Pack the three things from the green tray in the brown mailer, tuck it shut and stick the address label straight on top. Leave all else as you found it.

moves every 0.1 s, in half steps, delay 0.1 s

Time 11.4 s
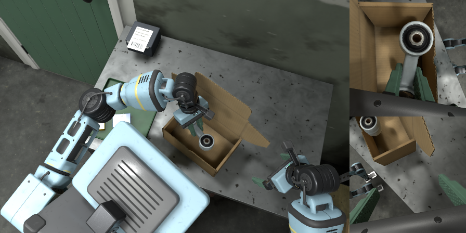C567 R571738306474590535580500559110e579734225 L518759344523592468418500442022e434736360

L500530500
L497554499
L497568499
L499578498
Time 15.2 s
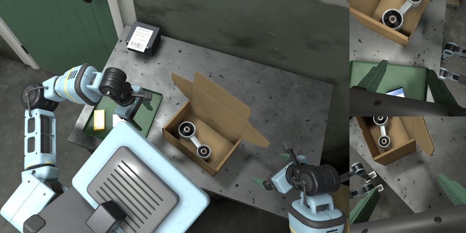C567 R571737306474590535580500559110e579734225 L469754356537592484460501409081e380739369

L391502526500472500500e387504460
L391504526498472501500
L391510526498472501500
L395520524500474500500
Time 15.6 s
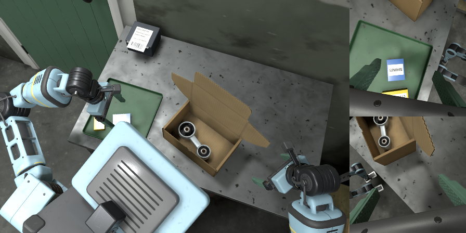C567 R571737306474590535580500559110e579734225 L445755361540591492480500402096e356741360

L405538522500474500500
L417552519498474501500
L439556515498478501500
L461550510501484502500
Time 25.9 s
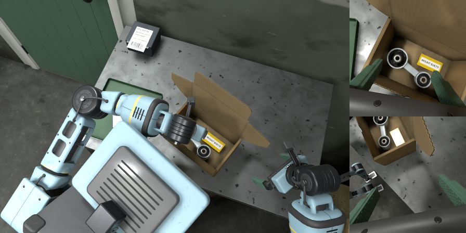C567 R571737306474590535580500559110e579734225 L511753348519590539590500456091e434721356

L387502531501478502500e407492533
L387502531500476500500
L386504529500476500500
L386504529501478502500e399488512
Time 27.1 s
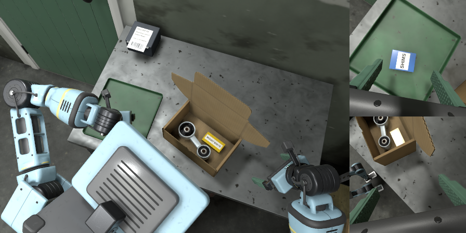C567 R571737306474590535580500559110e579734225 L447765363499589545600500503091e377724365

L496522500
L500506500
hold
hold
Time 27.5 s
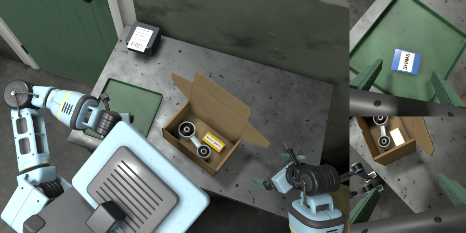C567 R571737306474590535580500559110e579734225 L446770363497589545600500506091e376727366

L499514503
L500530507e496506500
L499548513
L496560517500500500497
L495564515
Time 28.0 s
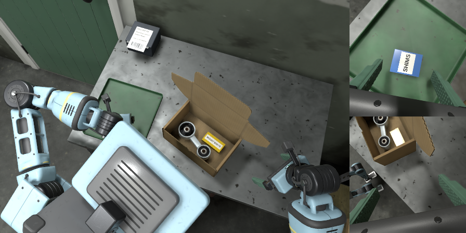C567 R571737306474590535580500559110e579734225 L446776364497589545600500506091e375729366

L499558513500500500497
L501540509
L499524506500500500497
L499510503
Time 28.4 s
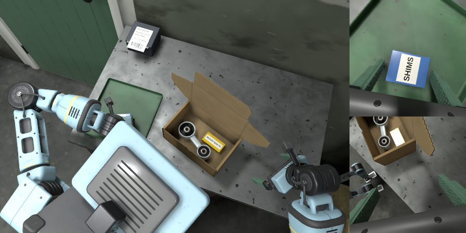C567 R571737306474590535580500559110e579734225 L445788367497589545600500506085e374736367

L500502500500500500497
hold
L500502500500500500497
hold
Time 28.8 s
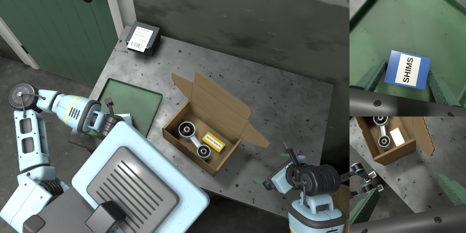C567 R571737306474590535580500559110e579734225 L445789368497589545600500506079e374736367

L498502501500500500497
hold
L498502501499500503497
hold
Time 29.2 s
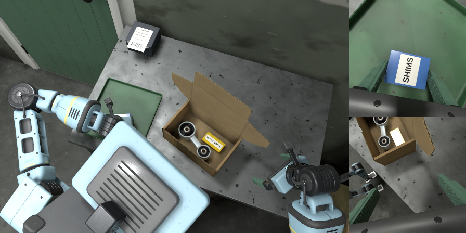C567 R571737306474590535580500559110e579734225 L445789368498589545600499506073e373737367

hold
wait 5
L498494501
L500480500
L503454501500502500500
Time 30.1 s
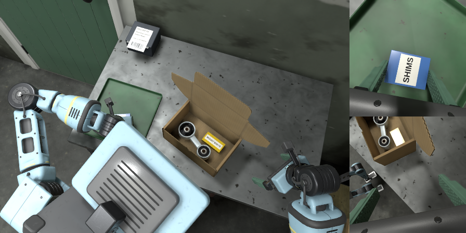C567 R571737306474590535580500559110e579734225 L445788368497589545600500506071e373736367

L504432500500504500500e496464493
L506410498500510500500e498456489
L514398496500514500500e504456491
L531402490500518500500e522454493
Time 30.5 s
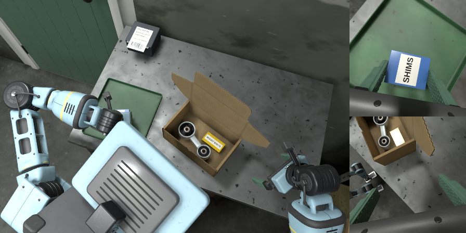C567 R571737306474590535580500559110e579735225 L446775368499589545600500502071e373730365

L549414483501522502500e540452496
L573438477501522502500e564458500
L593462472500522500500e585466500
L606482469500522500500e593476501
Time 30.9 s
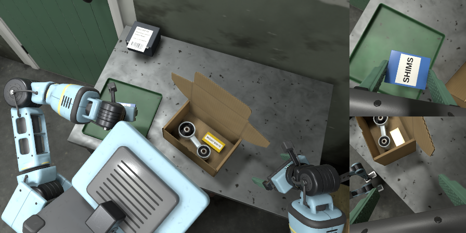C567 R571737306474590535580500559110e579734225 L456756364505589545599500487071e381720365

L610494468500522500500e595482497
L611500470501524497500
L613500469501524497500
L612500472500522500500
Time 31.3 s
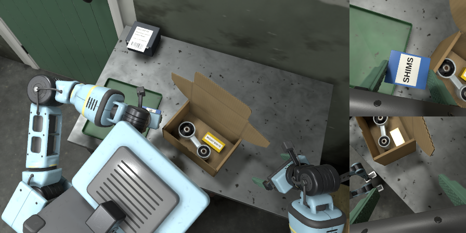C567 R571737306474590535580500559110e579734225 L479754357513589543596500470071e402716364

L612500472500522500500
L614502471501524497500
L614502471501524497500e586502467
L613506473500522500500e584502461
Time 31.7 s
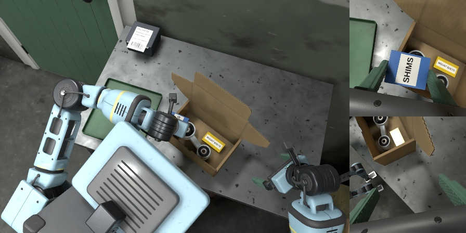C567 R571737306474590535580500559110e579734225 L503754351520589540589500455071e422716359

L611510473500522500500
L598518476501520497500
L584524480501518497500
L556520488501514497500
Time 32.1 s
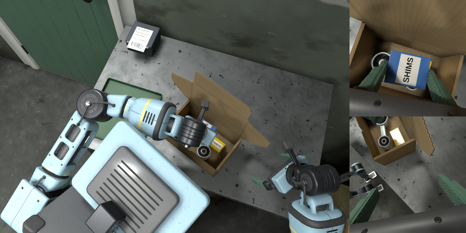C567 R571738306474590535580500559110e579734225 L526756345526589536581500441071e440718350

L530514495
L512506500500502500500
L503502501
hold
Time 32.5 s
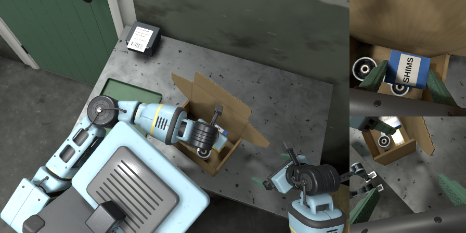C567 R571737306474590535580500559110e579734225 L535759343529589535577500436071e446721347

hold
L501514502
L504530502
L506552506
L508568509
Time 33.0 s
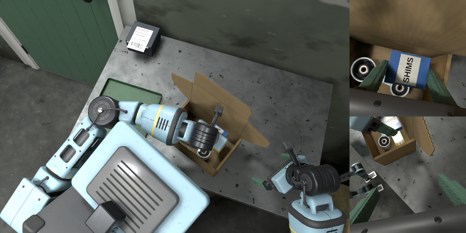C567 R571737306474590535580500559110e579734225 L535763344528589535577500436071e447722347

L507576507
L506570506
L504556502
L501542502
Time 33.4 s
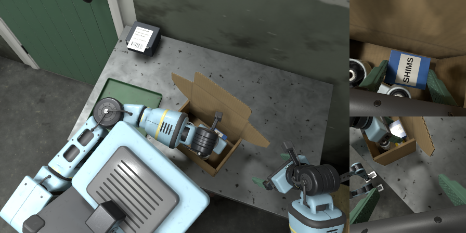C567 R571737306474590535580500559110e579734225 L537778345528589535577500436071e448730349

L500528500
L500516500
L500506500
L500504500500502500510
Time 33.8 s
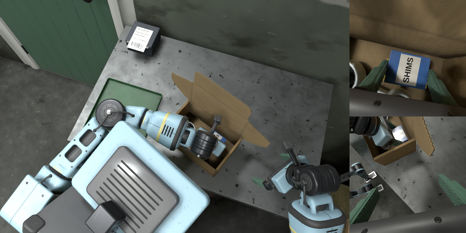C567 R571737306474590535580500559110e579734225 L537784345529589535577500436071e448734350

hold
L502504499500500500500
hold
hold
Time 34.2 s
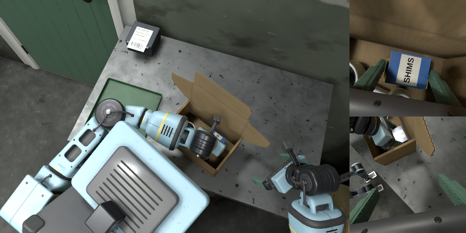C567 R571737306474590535580500559110e579734225 L537784345529589535577500436081e448734350

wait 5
R504502502500500500460 L499494498
R505504504500500500460 L498480497
R507506507500500500460 L497452495
R506508510500500500460 L493426493500502500500
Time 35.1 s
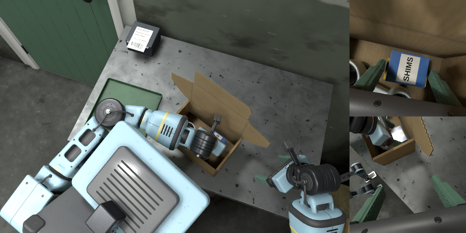C567 R572738306474590535580500559080e579734225 L537781345529589535577500436081e448733350

R509510511500500500473 L491408489500510500500
R510510512 L485404488500516500500e478450499
R510508512 L472412494500526500500e464454511
R510508512 L458424505498534501500
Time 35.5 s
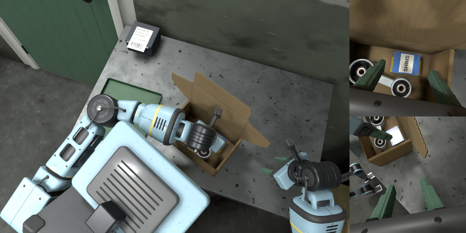C567 R574740309474590535580500560046e579735227 L534762343532589532571500429081e445724349

R510510515 L442444525498538501500
R510510515 L433460540498538501500
R510510515 L429474552498538501500
R510508515 L427482556499540503465
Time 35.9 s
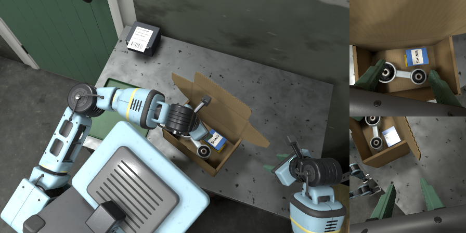C567 R576742312474590535580500560046e578736229 L521751349540589522549500413081e430720357

R508508516 L424488560501540502500
R508506516 L424492560500540500500
R508506516 L427494560498538501500
R507506515 L428494562498538501500
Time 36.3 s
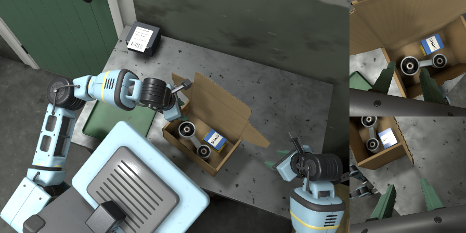C567 R578743315474590535580500559046e578736232 L505748361544589510521500402046e411725365

R505508516 L430492565498540501500
R505508518 L434492568498540501500e445514506
R505508518 L442494572501540502500
R503508517 L458494576501540502500
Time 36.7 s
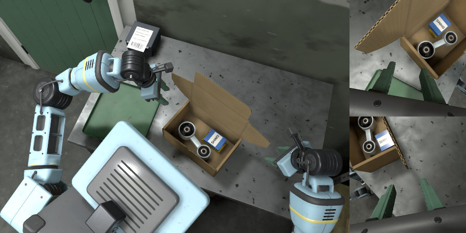C567 R579745319474590535580500559046e577736235 L490746376544589496492500400046e398730368

R502508515 L487496577501538502500
R502510515 L515498573500538500500
R501508513 L532500558500532500500
R499506510 L535500540501524502500
